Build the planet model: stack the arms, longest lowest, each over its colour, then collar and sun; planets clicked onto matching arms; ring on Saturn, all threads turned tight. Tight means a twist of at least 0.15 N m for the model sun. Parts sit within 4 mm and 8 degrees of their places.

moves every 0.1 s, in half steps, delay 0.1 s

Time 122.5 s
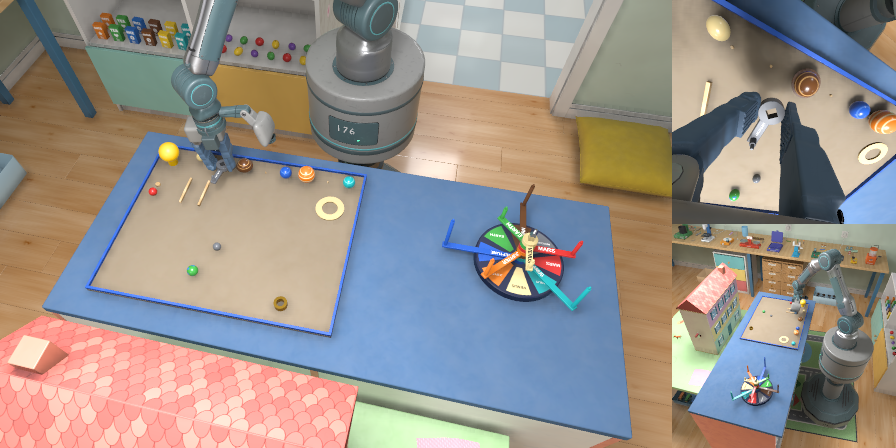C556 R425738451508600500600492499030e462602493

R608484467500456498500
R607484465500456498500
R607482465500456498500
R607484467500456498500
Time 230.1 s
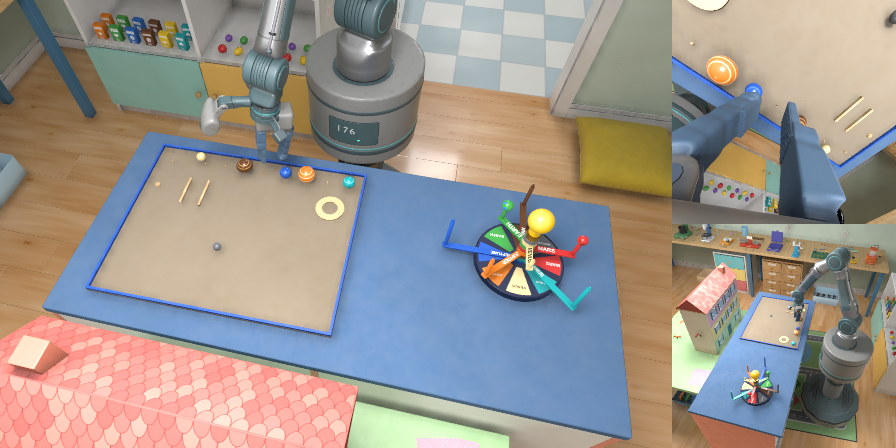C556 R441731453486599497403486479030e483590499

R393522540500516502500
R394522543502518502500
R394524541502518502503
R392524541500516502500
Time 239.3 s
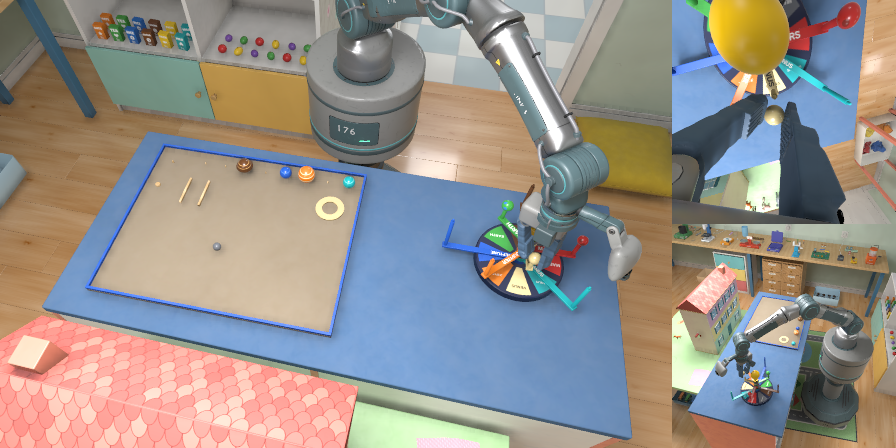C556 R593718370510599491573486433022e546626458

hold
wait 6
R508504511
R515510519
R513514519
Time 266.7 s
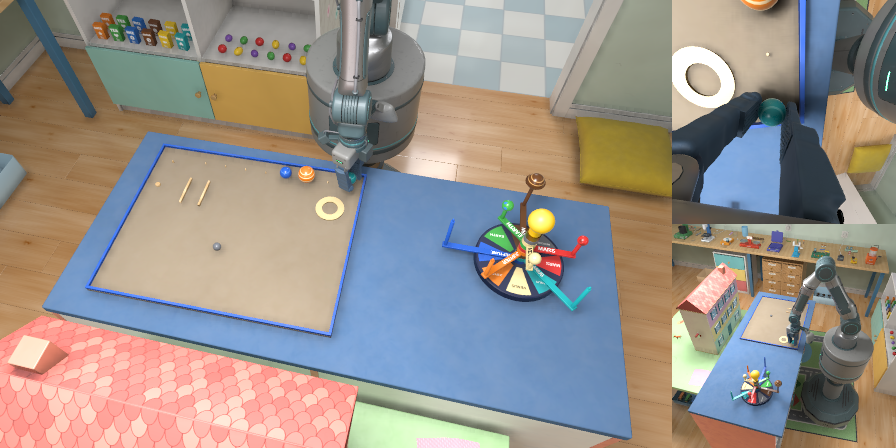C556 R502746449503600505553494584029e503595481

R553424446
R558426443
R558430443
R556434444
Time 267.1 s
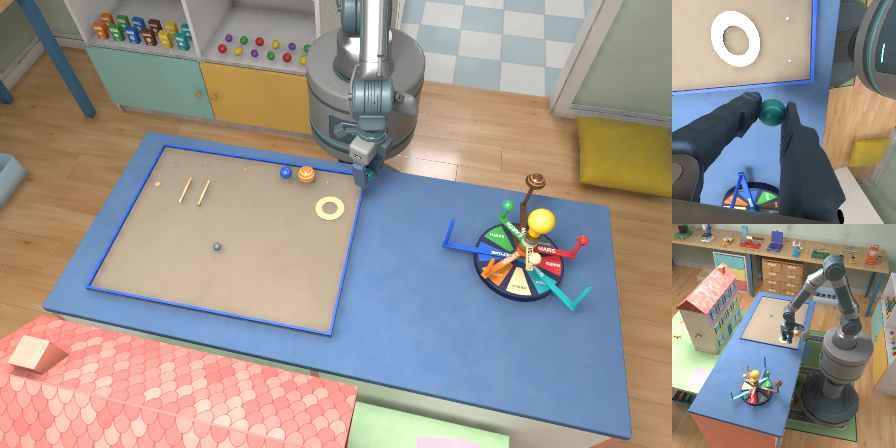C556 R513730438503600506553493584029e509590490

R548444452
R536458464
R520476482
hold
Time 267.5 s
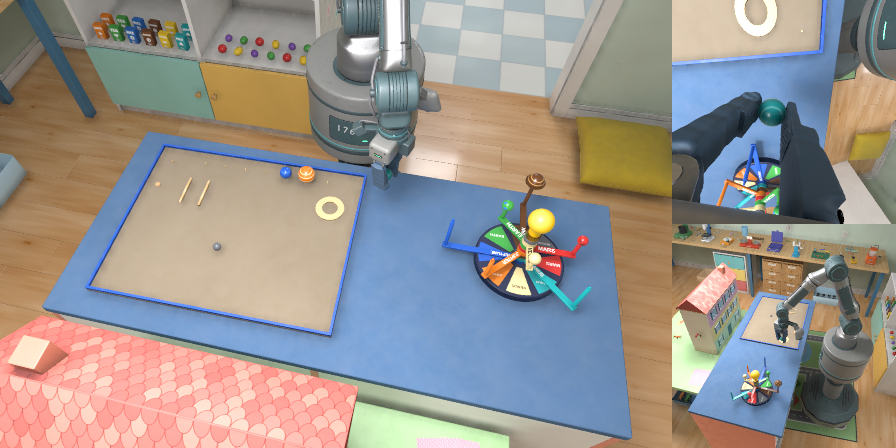C556 R522719429503600506553493584029e513589493

hold
hold
hold
B500501500
B500508500
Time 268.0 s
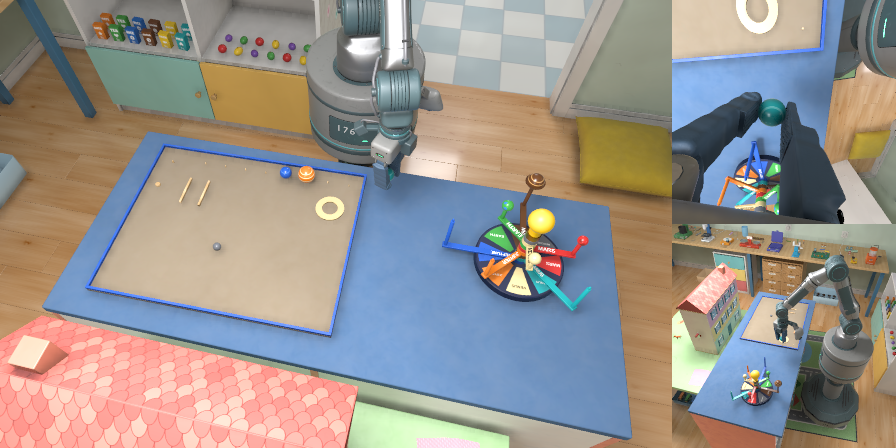C556 R522719428504600506553493584029e513589493

B500522500
B500537500
B500550500
R503502501 B500558500
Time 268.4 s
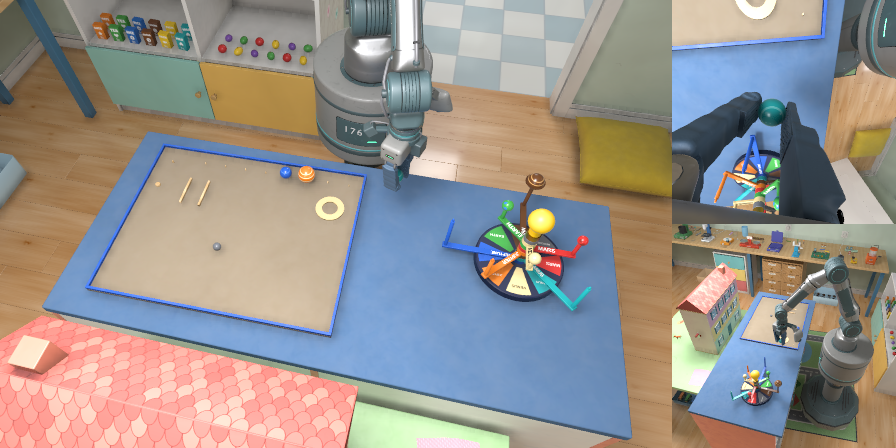C556 R529719427504600506553493584029e520589491

B500562500
B500559500
B500552500
B500541500
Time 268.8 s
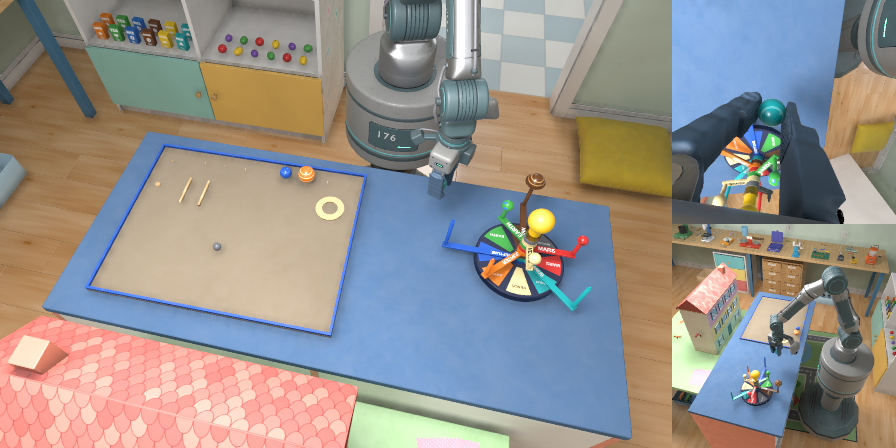C556 R554719421503600506553493584029e544589486

B500527500
B500512500
hold
hold
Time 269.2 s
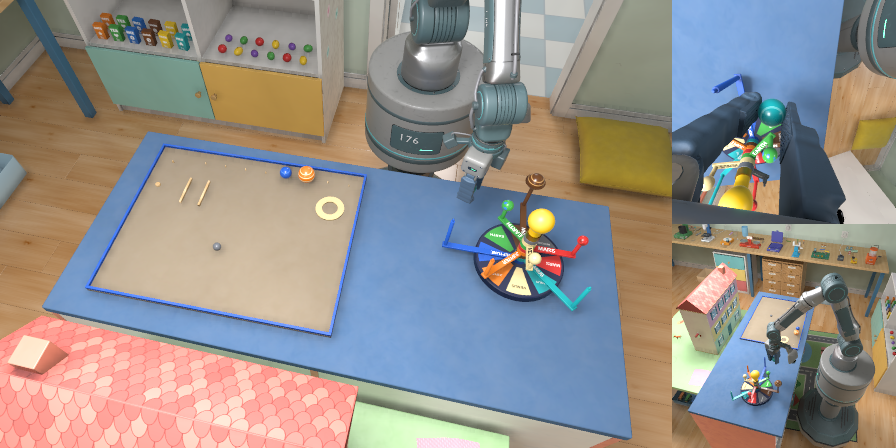C556 R566719419503600506553494584029e556589483

hold
hold
hold
hold
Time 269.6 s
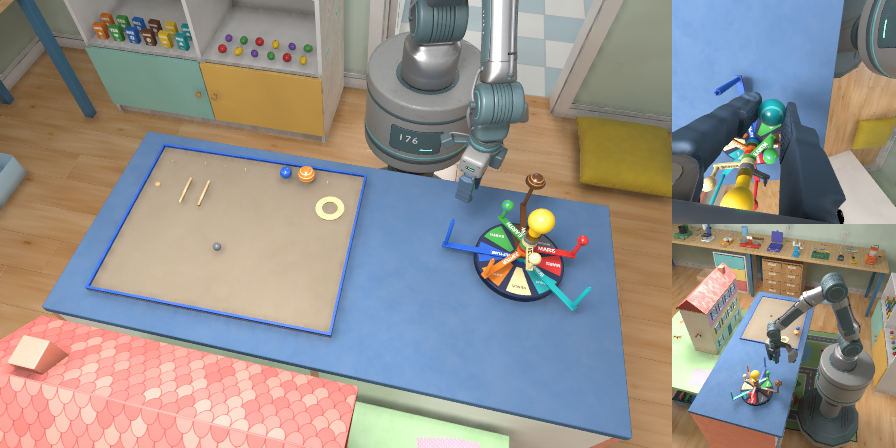C556 R565719419503600506553493584029e556589483

R499476498
R501446494
R516422480
R534422461
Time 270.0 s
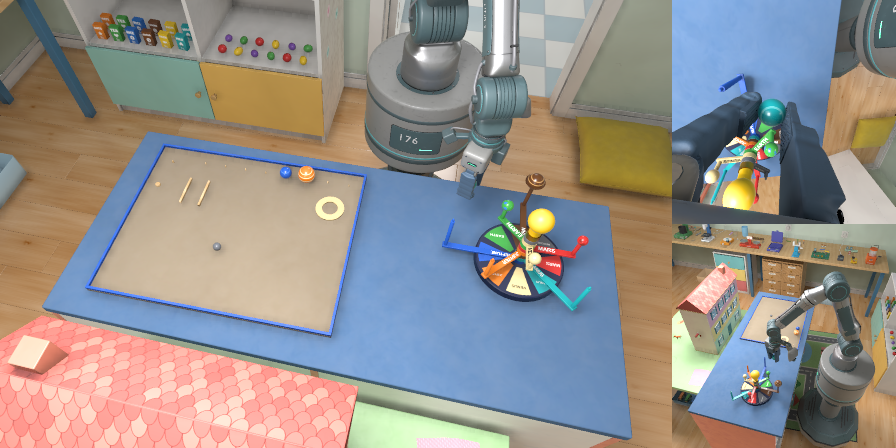C556 R566713419504600505553494584029e556588487

R555444438
R569472423
R580494414
R582502413
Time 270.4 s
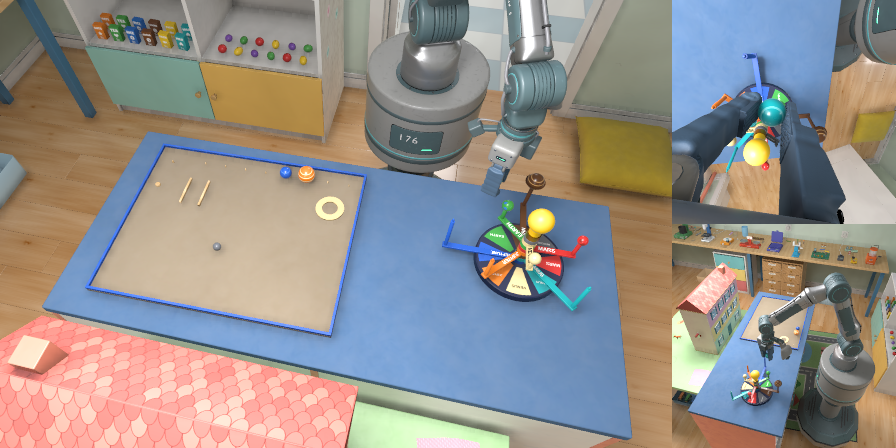C556 R576701408503600506554493584029e559589484

R580504411
R579504412
R579504412
R581504411499500498500
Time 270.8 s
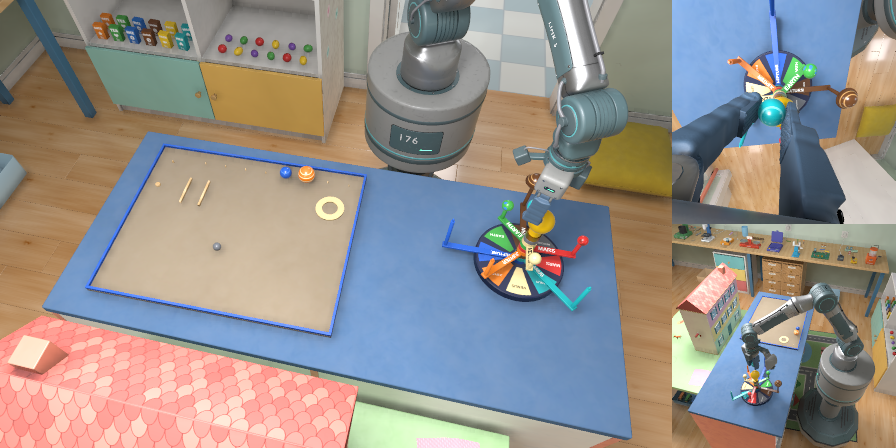C556 R593700390503600506554493584029e567598469

R580504411
R579508412
R577520416
R571538422
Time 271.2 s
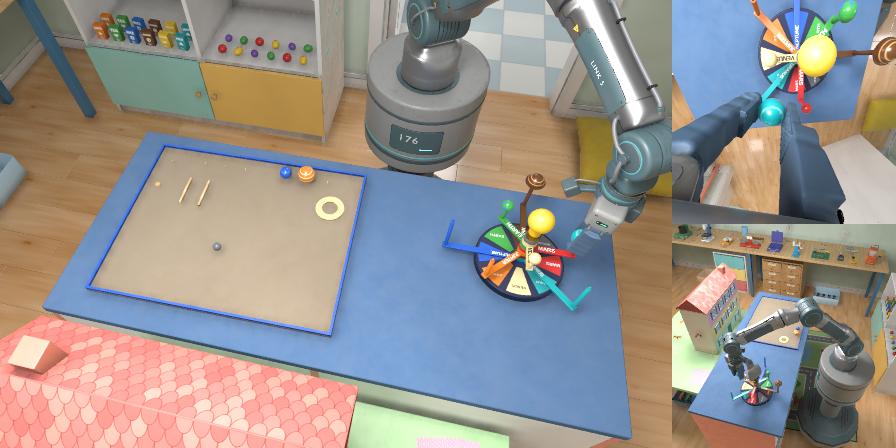C556 R610701373503600507554493584029e577612454

R553564442
R532582462
R514576481
R503556493
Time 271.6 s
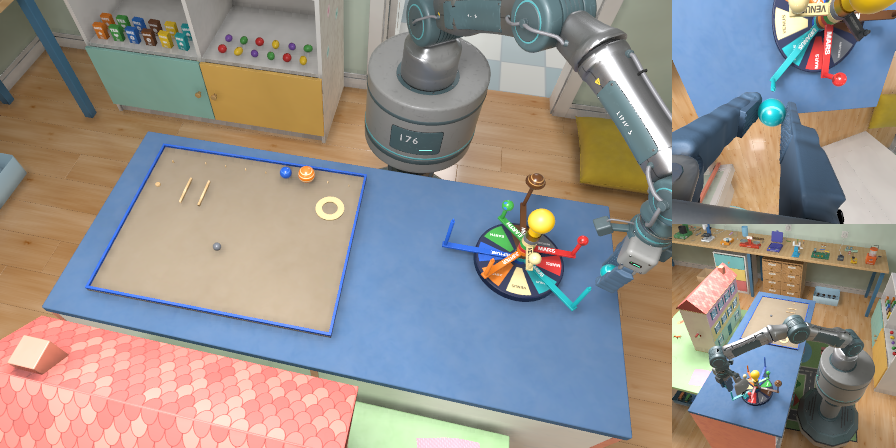C556 R622712361503600506554493584029e584631443

R497528499
R497512499
hold
hold
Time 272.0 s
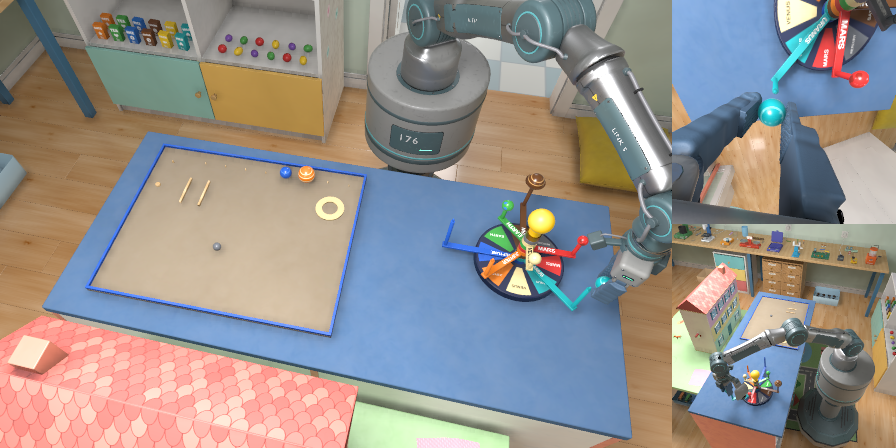C556 R623719360504600506554493584029e585633441

hold
hold
R494502499
R493502497
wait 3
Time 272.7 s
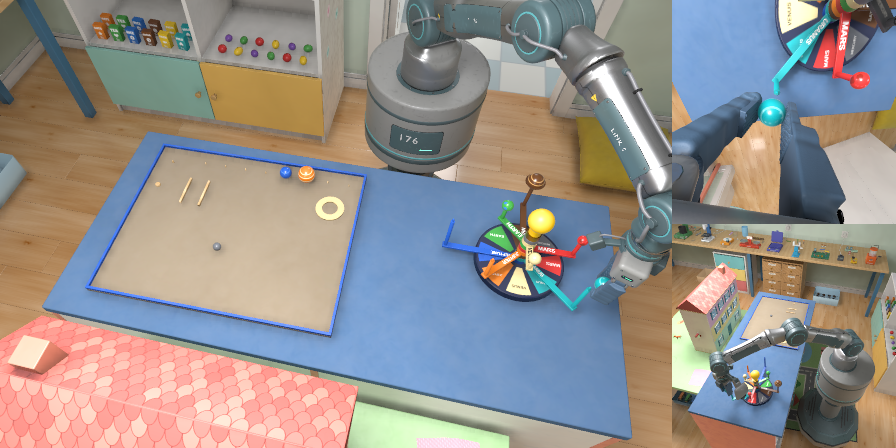C556 R622719360504600506554493584029e585633441

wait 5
R488510508504500502500
R478516514505500504500
R480518513505500504500
R489516505
R496518501
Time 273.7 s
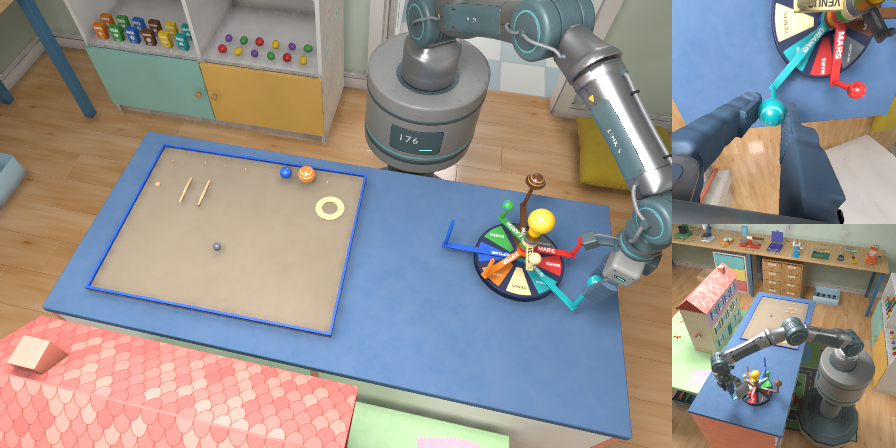C556 R619721362502600508554492584029e584632442

R497518499
hold
hold
hold
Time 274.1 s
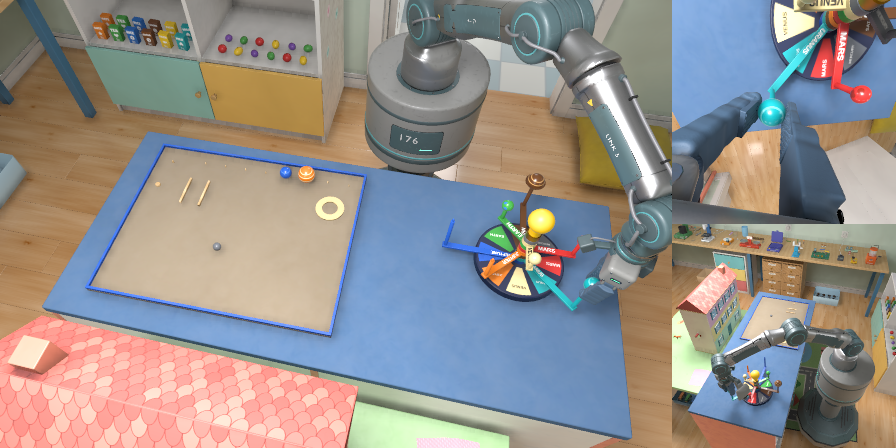C556 R619723362501600509554492584029e584633441

R497504499
R496508501
R496512501
R495516503
R495520503
R493524504
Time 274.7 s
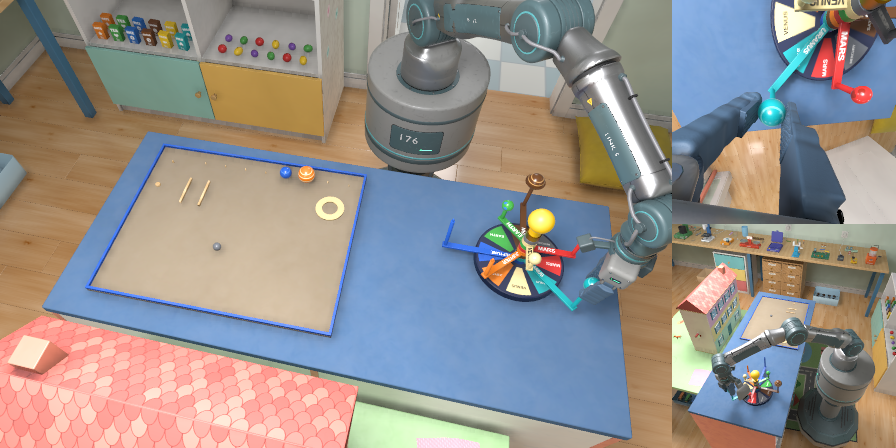C556 R619724362502600508554493584029e584633441

R493530504
R494534506
R493538507
R491540508
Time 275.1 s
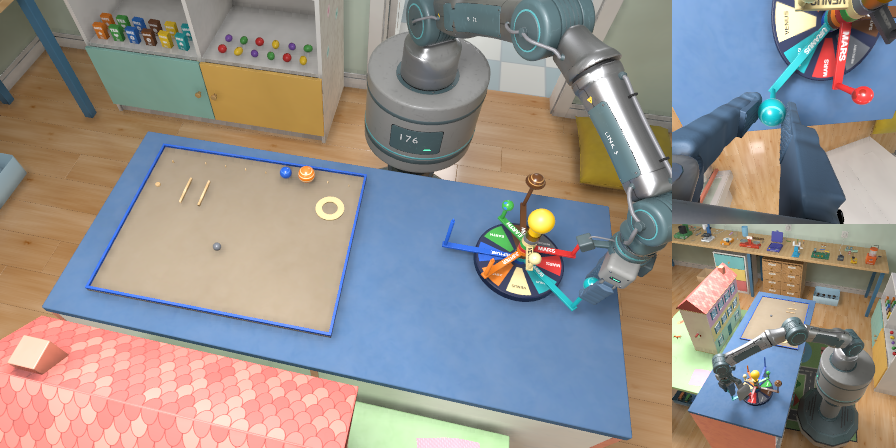C556 R619724362501600507553494584029e584633441

R499504498500500500500
R497502499504502500500
hold
hold
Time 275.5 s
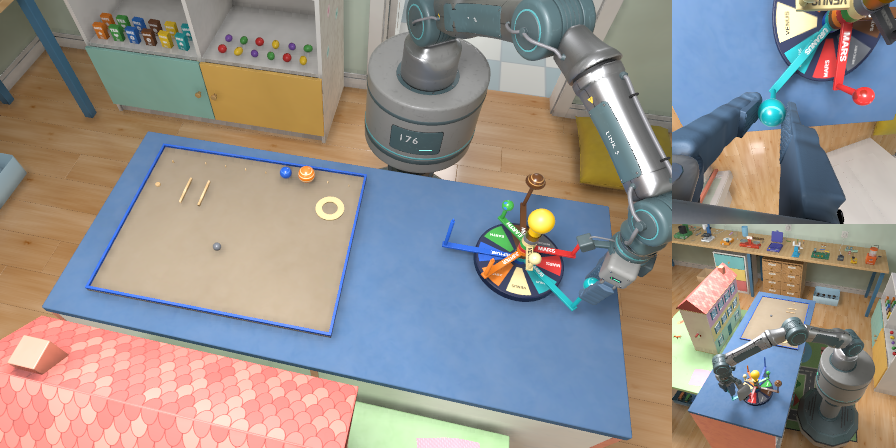C556 R619724362501600507553494584029e584632442

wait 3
R496500501503500498500
R496498501
R496496501
hold
hold
R496500501
R496502501503500498511
hold
hold
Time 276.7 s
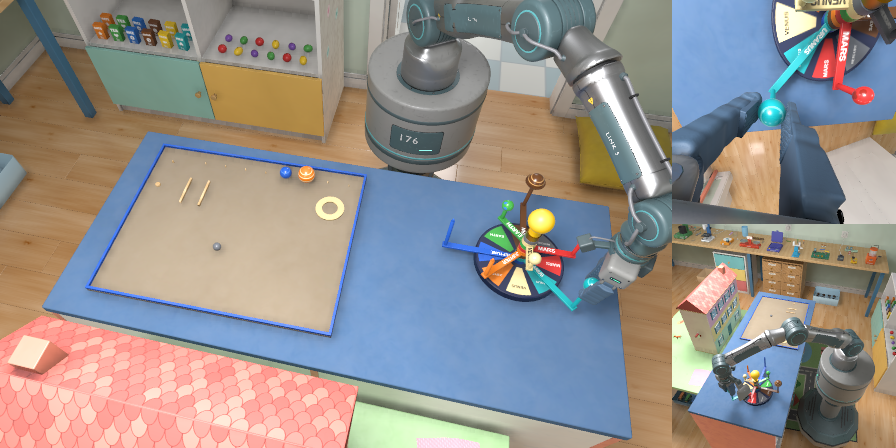C556 R619724362501600507553494584029e584633442

hold
hold
R500500500
R501496502
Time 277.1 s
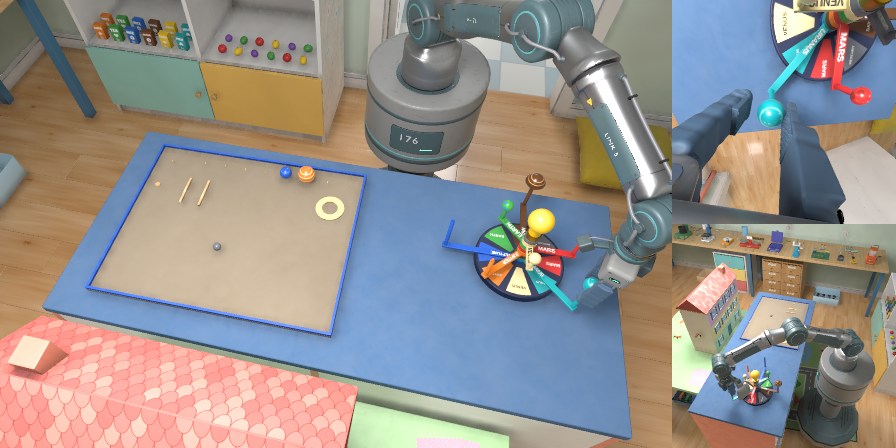C556 R619724362501600508553492584040e584633441

hold
R498500501
hold
hold
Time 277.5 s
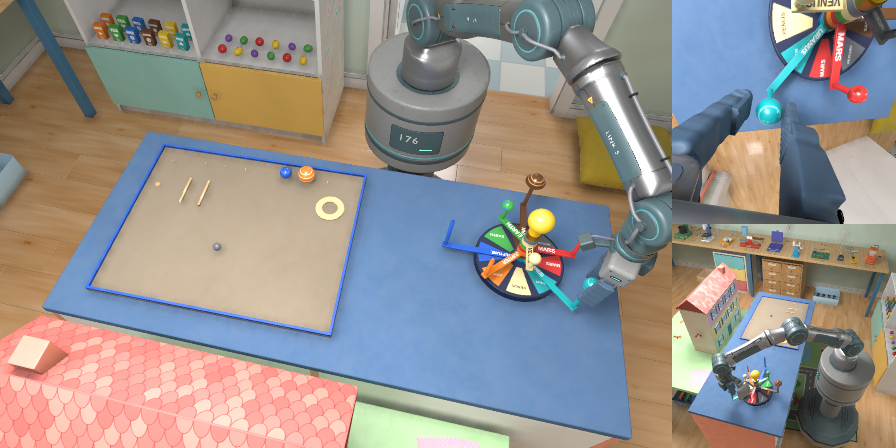C556 R619723363502600508553492584040e584632442

R497476499
R492450498
R471428503500496500500
R446430509502492499500
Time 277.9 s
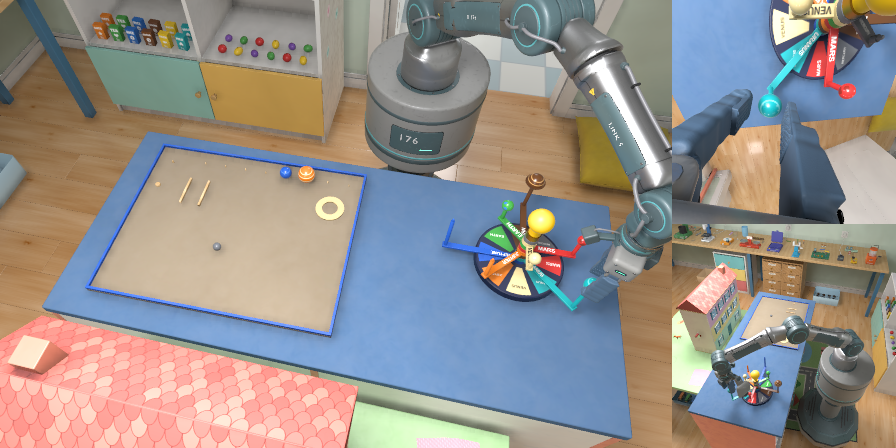C556 R619716363502600508553492584040e584630443

R418454517502490499500
R398488521502486499500
R388514522502484499500
R386520522502484499497
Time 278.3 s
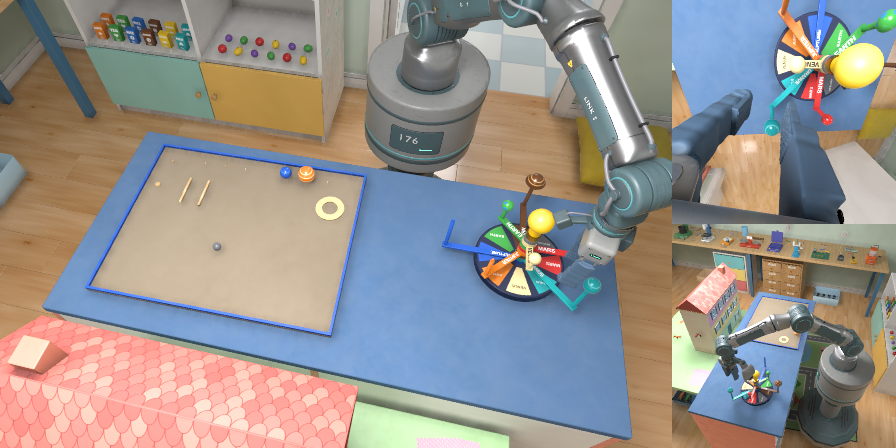C556 R601708366502600509545491589040e575620447

R388522522502484499500
R388522521502484499500
R387522522503484501500
R388524522503484501500
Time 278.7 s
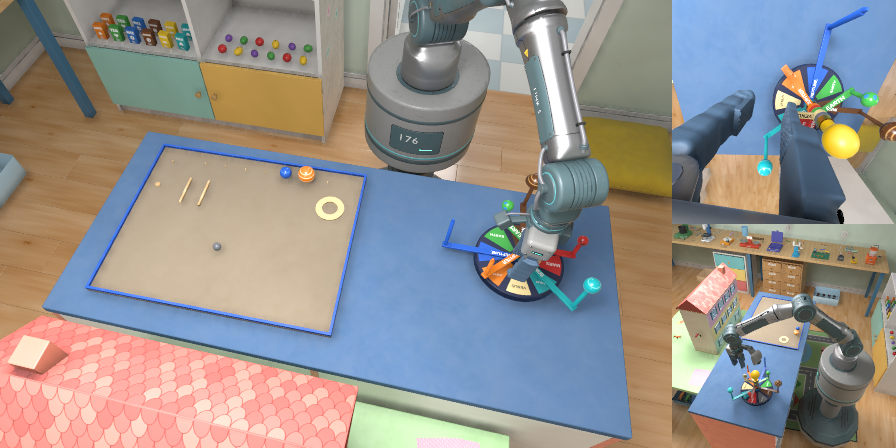C556 R579712371502599510535490593037e564613451

R389524523502484499500
R387524522502484499500
R387522521502484499497
R388522521502484499500
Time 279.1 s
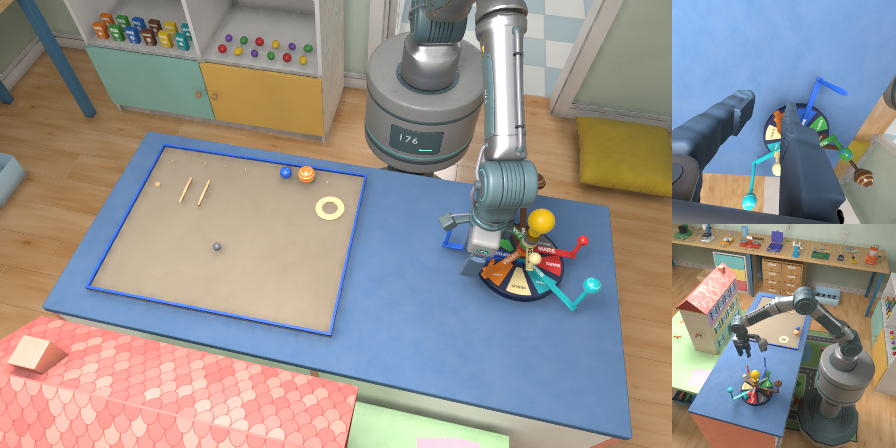C556 R556717376501599511523489597037e554610453

R388524522502484500500
R388524523502484502500
R388524521502484502500
R388524522502484500500
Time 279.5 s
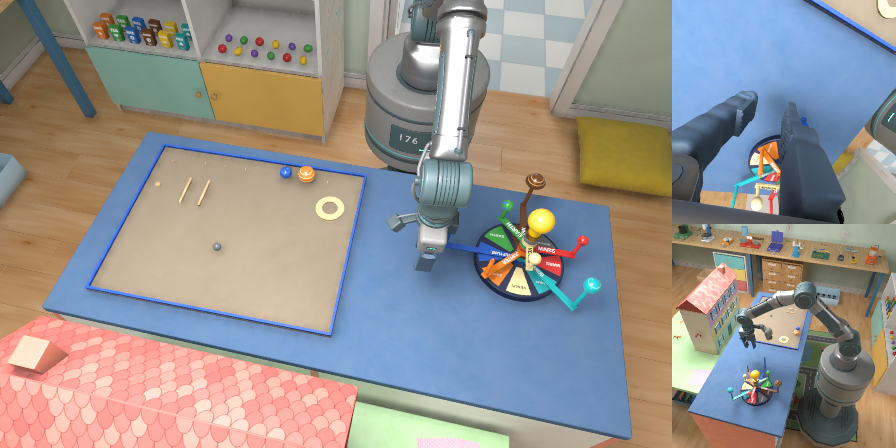C556 R533721381500599513512487599034e544610453

R388524523502484500500
R388522522502484500497
R387522520502484502497
R387524521500484502500
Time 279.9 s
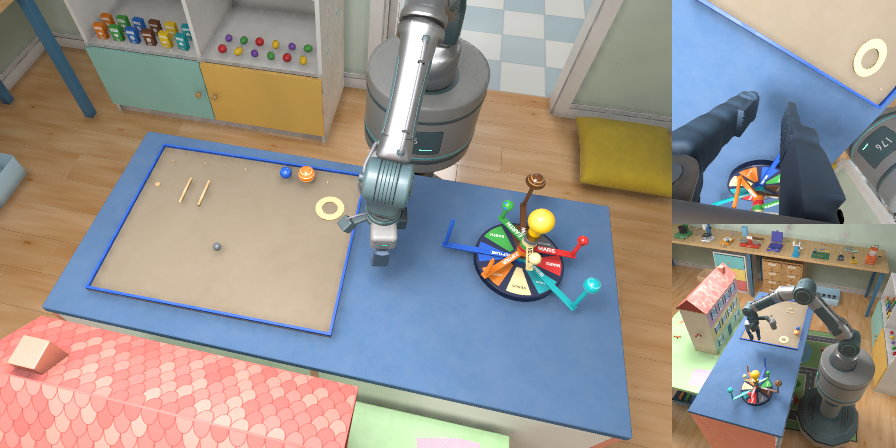C556 R510725386500599514500486599031e533611454

R388524522500484500500
R388524522502484500500
R387524521502484500500
R388524522502484502500
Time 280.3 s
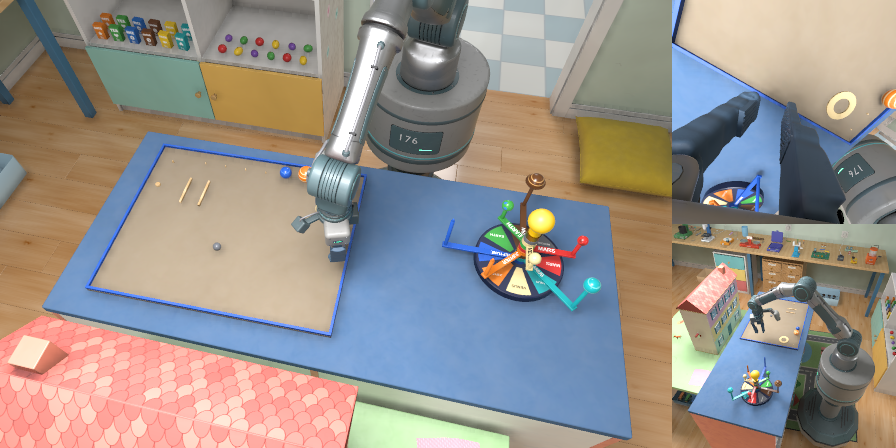C556 R487729390499599515488485598031e522615454

R387524523502484502500
R388524522502484502497
R387524521502484500500
R388524522502484500500
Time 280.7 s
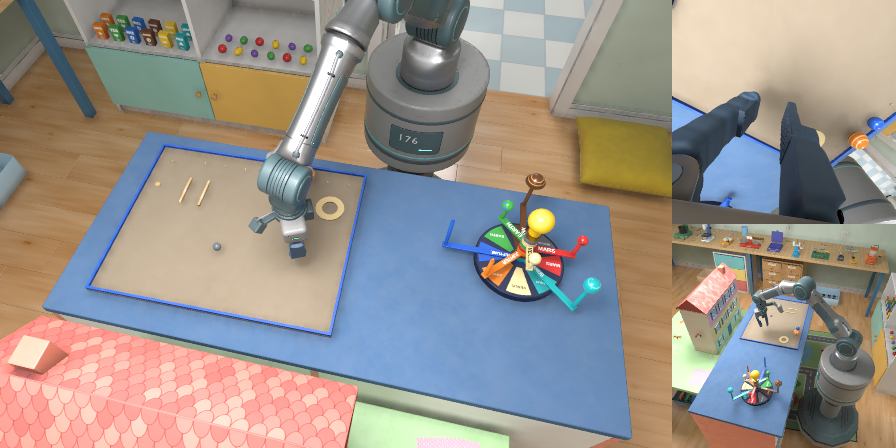C556 R464734395497599515477484596031e510621454

R389524523502484500500
R388524522501484502500
R386524520501484502500
R389526520500484500500
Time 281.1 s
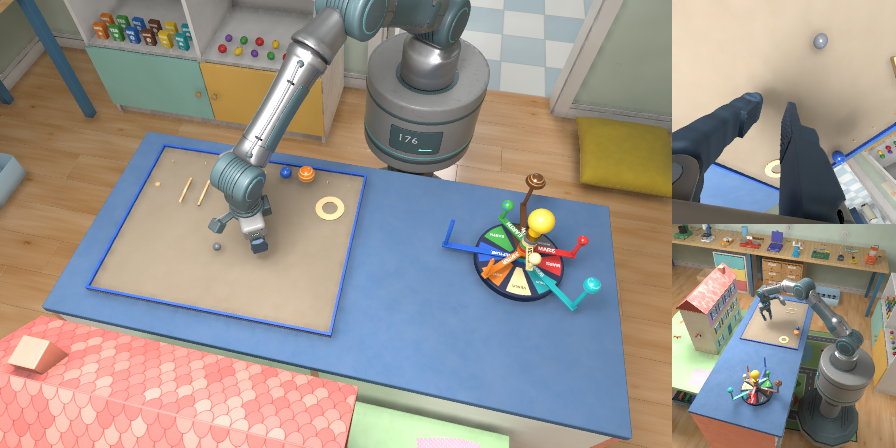C556 R442738400495599516466483592028e498630455

R396526520500484500500
R408528519501486503500
R432530513501490503500
R457528508
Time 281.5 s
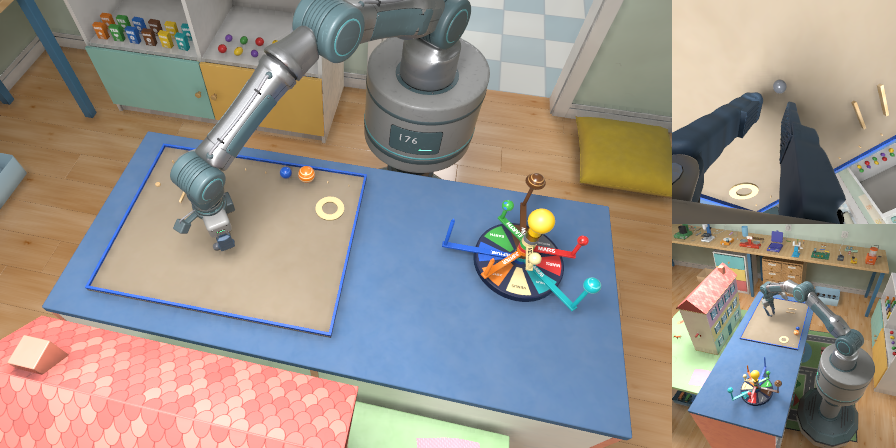C556 R420743405493598517456482588028e486645457

R479518502499498502500
hold
R499504497
hold
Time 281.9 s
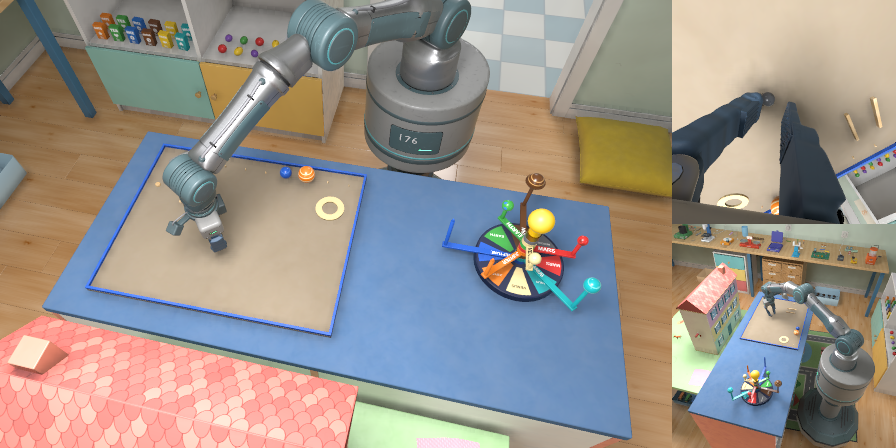C556 R418745405492598516455482587028e484648457

hold
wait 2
R499506497
hold
hold
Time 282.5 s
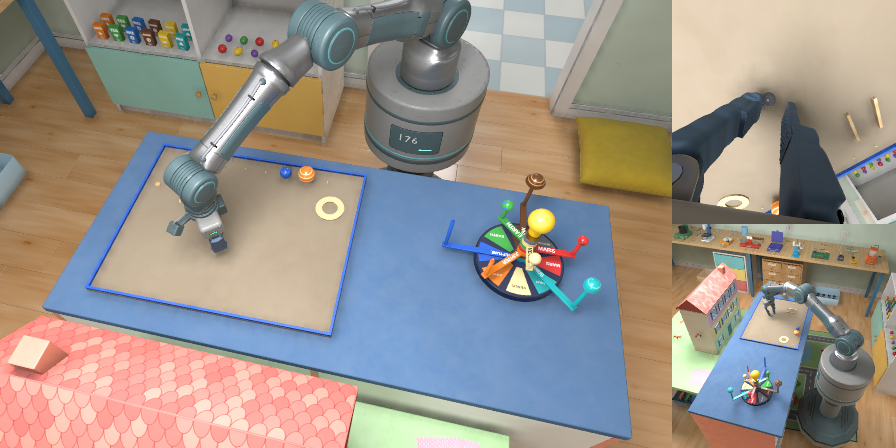C556 R418745405492598516455482587028e484647457

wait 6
R497520492
R496534485
R496540485
R497530492
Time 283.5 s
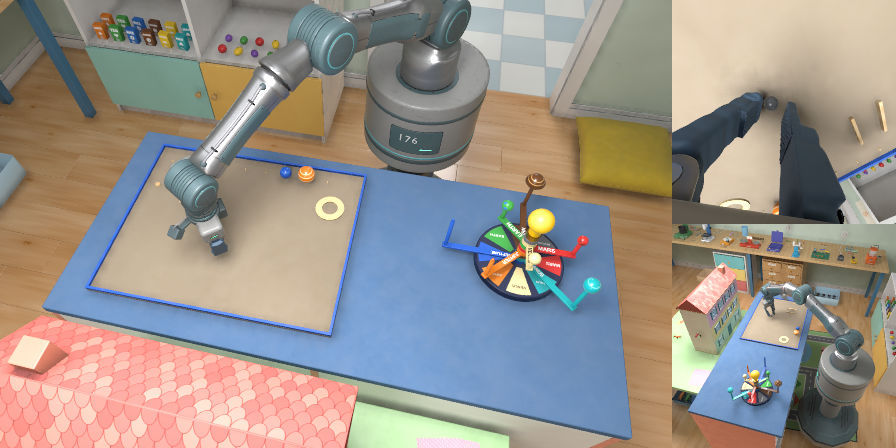C556 R418748403492598516455482587028e484651455

R499518497
hold
hold
hold
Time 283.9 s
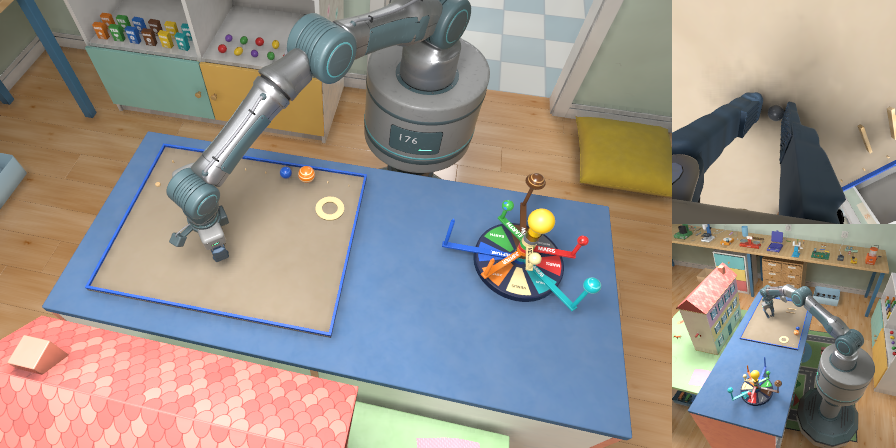C556 R418752402492598516455482587028e484654454

R498504499500500500485
hold
hold
hold
hold
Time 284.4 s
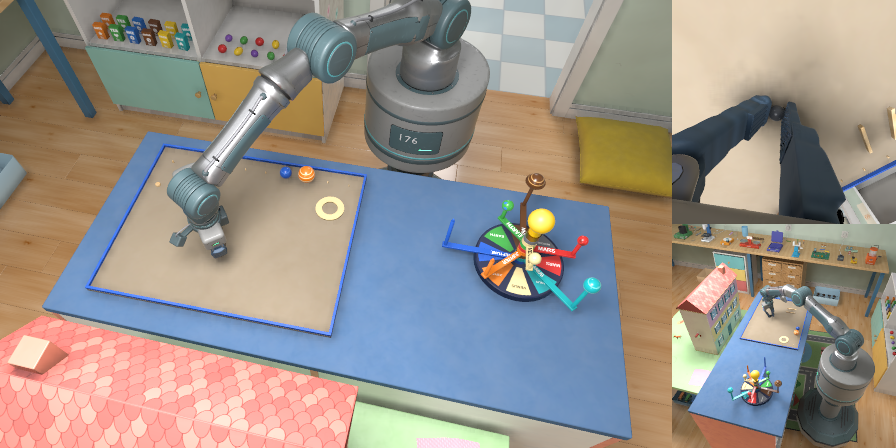C556 R418752402492598516455482587018e484653455

hold
R498504499501500498493
R498504499500500500504
hold
hold
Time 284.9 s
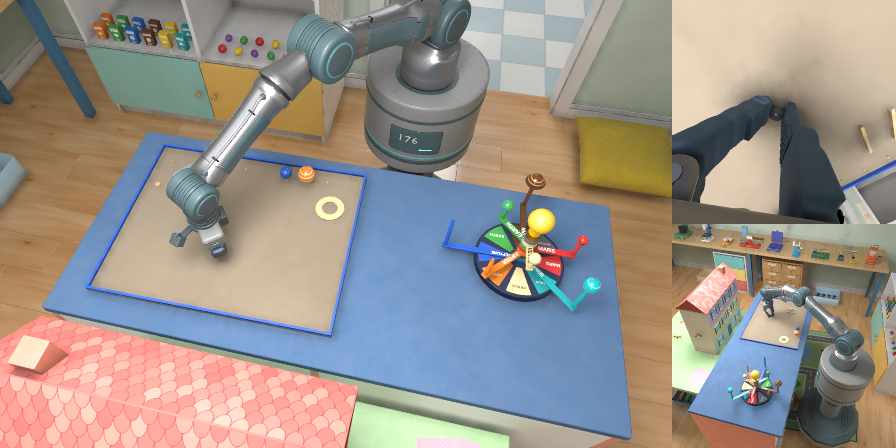C556 R418752402492598516455482587017e484654454

hold
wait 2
R514484498
R534464498
R565454497
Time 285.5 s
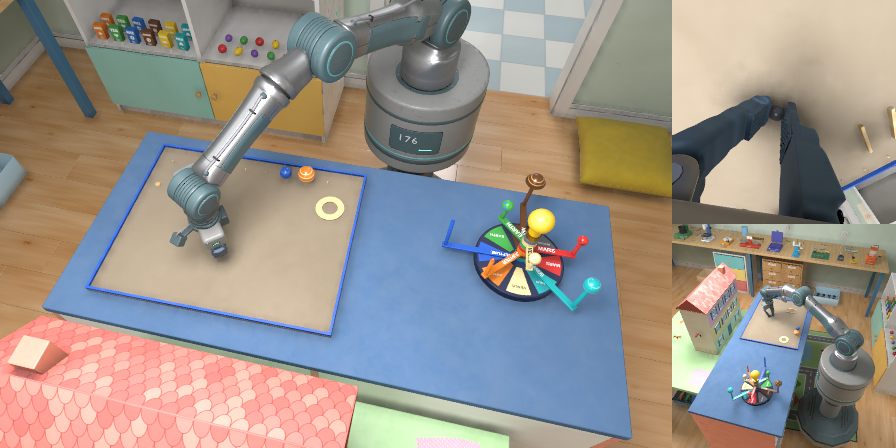C556 R419751402492598516455482588018e484652455

R590462500501498498500
R608466500
R611470499
R612472498
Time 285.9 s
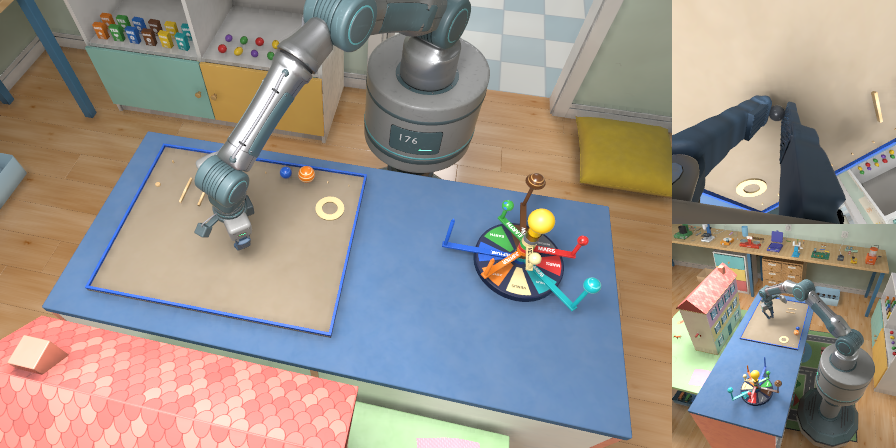C556 R436742402491598516454482587018e494634456

R612472498
R614472499
R614472499
R612472498
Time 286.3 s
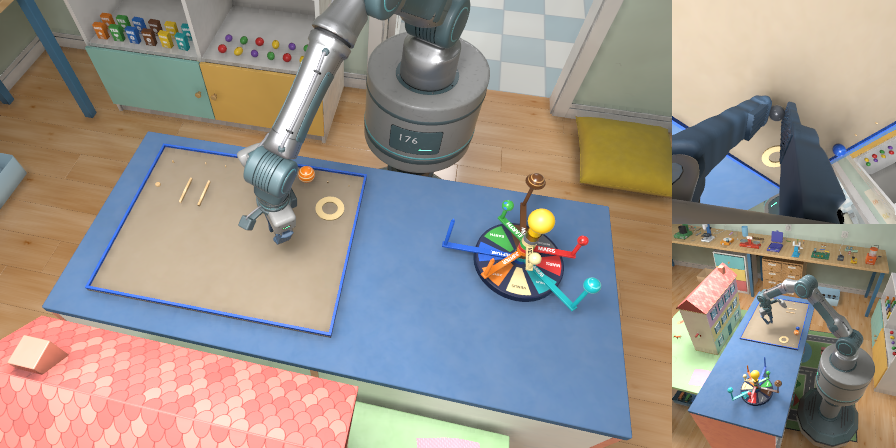C556 R460735402491598516454482587018e508620457

R612470498
R612472498
R612472498
R612472498
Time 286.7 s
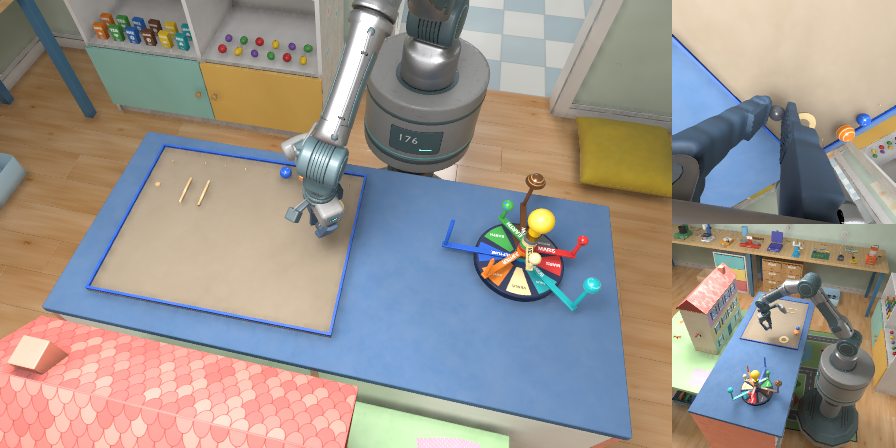C556 R483729402492598516454482587018e521609460

R612470498
R612472498
R613472496
R613472496
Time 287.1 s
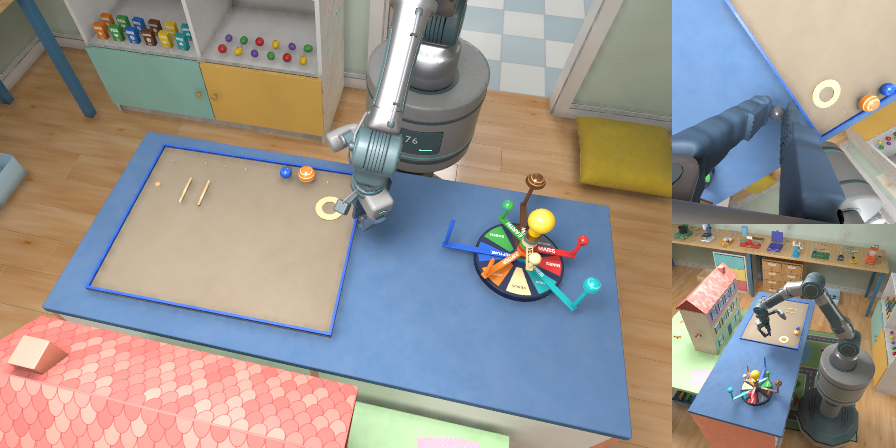C556 R507722402492598515454482587018e533602464

R610470497
R610472497
R612472498
R612470498
